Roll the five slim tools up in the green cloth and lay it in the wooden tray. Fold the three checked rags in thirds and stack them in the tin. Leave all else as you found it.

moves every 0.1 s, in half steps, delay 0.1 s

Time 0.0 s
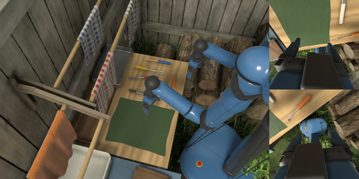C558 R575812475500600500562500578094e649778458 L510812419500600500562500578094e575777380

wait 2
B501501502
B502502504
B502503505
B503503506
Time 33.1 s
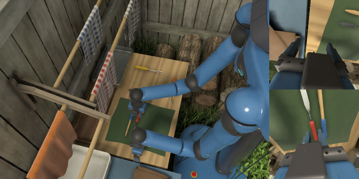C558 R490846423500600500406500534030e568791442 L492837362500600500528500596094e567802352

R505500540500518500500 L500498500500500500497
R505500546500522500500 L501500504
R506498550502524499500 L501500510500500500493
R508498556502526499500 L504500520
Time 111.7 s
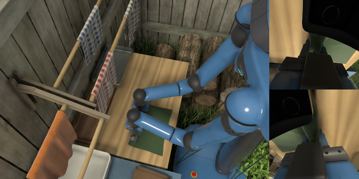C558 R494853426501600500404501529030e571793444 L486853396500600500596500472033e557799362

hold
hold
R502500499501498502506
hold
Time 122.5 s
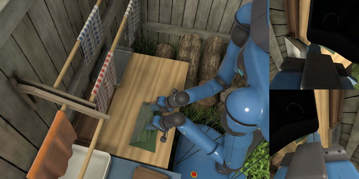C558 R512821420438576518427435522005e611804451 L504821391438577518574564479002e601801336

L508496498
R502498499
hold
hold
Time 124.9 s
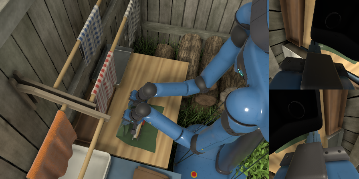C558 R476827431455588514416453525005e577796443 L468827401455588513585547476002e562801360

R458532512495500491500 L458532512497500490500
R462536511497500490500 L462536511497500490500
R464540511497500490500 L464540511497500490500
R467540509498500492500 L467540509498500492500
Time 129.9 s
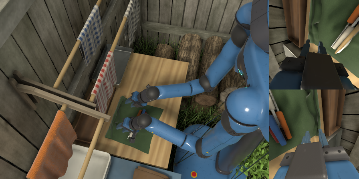C558 R477837437439577518426436522031e589800447 L465837396439577518574564479031e573803354

L505500496
R500500500501500502500
hold
hold
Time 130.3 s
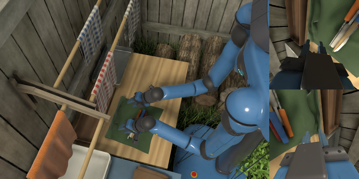C558 R479836437436574519429433521031e593801447 L467836395436575518572567480031e577804352

L502498499
hold
Re498514499 Le500514500
R500498500e496526499 Le496528501
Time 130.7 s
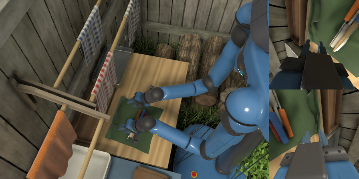C558 R479836437436574519429433521031e593802447 L467836395436575518572566480031e577805352

Re496532499 Le494534502
R500498500e493532498 Le494532502
Re493530498 Le494530502
R500500500e493524498 L500500500e494526502
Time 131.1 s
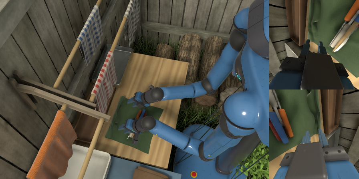C558 R479836437436574519429433521031e592808447 L467837395436575518572566480031e576810353

Re496516499 Le496516501
hold
hold
hold
R501502502499500496497 L499502498499500498497
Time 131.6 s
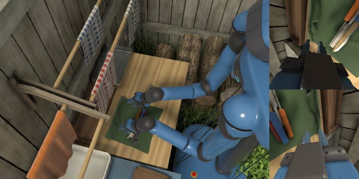C558 R479836437436574519429433521031e591811447 L467836395436575518572566480031e575814353

R499502504498500492500 L497502497498500494495
R494504508497500488500 L494504495497500488500
R493506512496500485500 L493508496496500485495
R492506515494500479497 L490508495492500481500
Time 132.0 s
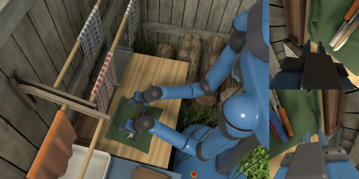C558 R478837439441579517425438522028e587810447 L466837394441579517576562478024e570813355

R493508519493500475496 L489508491491500478500
R492510521492500473500 L488512489492500473500
R490512522492500471500 L488512489492500471496
R490510522492500471500 L489512491491500469500
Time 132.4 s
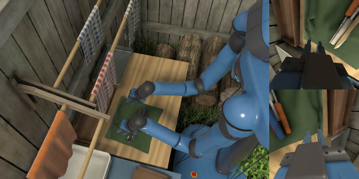C558 R476839442454588513416452525024e580807447 L464839392454588513584548476024e562811357

R490510522491500469497 L488512489491500469500
R492510521491500469500 L488512489492500471500
R491510519492500473500 L491512490492500473496
R492510517493500475500 L491512492493500475500
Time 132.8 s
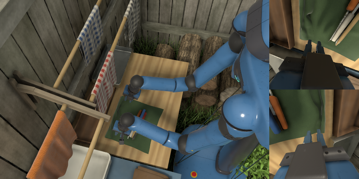C558 R474841447476597507407474527021e567801449 L461842390474596507593526473020e549807361

R494510516493500477497 L491510492493500477500
R495510512495500483500 L494510493495500483500
R496512509496500487500 L497512497496500487500
R499516504497500490500 L499516498497500490500
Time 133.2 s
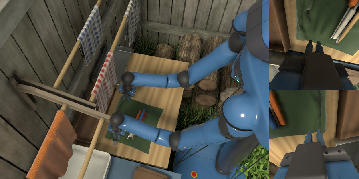C558 R472844450492600503404492528018e557794451 L459845389491600502596509472016e539802363

R501520502498500494500 L499520498498500492497
R501528502498500494500 L499524498498500494497
R499530502 L500524500499500496500
R499524502499500498500 L500522500
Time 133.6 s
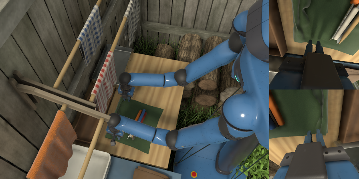C558 R472849451499600501404499528018e553791452 L459849388498600500596502472013e536799364

R501518502499500498500 L498514501499500498500
R500508500 L500506500
hold
hold
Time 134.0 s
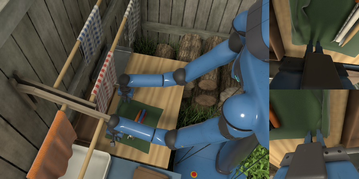C558 R472853452500600500404500528018e552790452 L459853388500600500596500472013e535799364

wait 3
R500500500 L500500500
R500502500 L500502500
R500502500 L500506500
R500502500 L500506500
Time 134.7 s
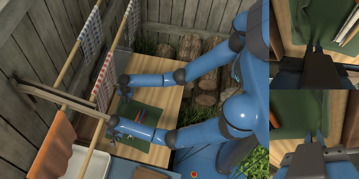C558 R472853451500600500404500528018e552790452 L459853388500600500596500472013e535799364

L500506500
R502502499 L500506500
L502508499
R500502500 L502510499
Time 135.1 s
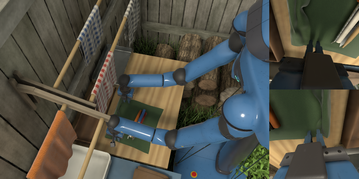C558 R472854451500600500404500528018e552790452 L459854388499600500596501472013e535799364

R498504501500500500507 L500510500500500500510
R494504502 L496508501
R492504502499500498513 L492508502499500498518
R490504503 L490508503
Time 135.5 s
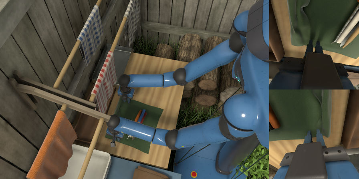C558 R472854452500600500404500528031e551789452 L458854388499600500596501472023e534798365

R490506503500500500507 L490508503499500498509
R490506503 L490508503
R492506502500500500508 L490508503500500500510
R490506503 L488508503
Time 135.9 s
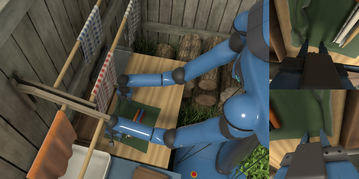C558 R470854452500600500404500528044e549788452 L456854389499600500596501472045e533797365

R490506503499500498507 L488508503499500498508
R490508503 L488508503
R492508502499500498507 L491508505500500500509
R492508502 L491508505
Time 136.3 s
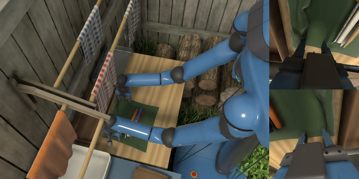C558 R468854452500600500404500528052e548786453 L454854390499600500596501472056e531796366

R490506503500500500507 L490508503499500498508
R490506503 L488508503
R492506502499500498507 L490508503500500500509
R492506502 L490508503
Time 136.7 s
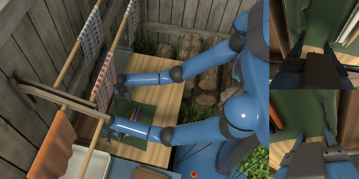C558 R467854453499600500404499528066e546784453 L452854390499600500596501472072e529794366

R492506500499500498508 L492508502499500498509
R492506500 L490508503
R492506502 L492508502
L494508502
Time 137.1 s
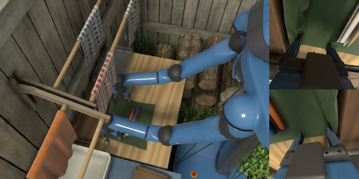C558 R465854453500600500404500528080e544782453 L451854391499600500596501472090e527792367

hold
hold
hold
R506506498 L504508499
R513506496 L512508497
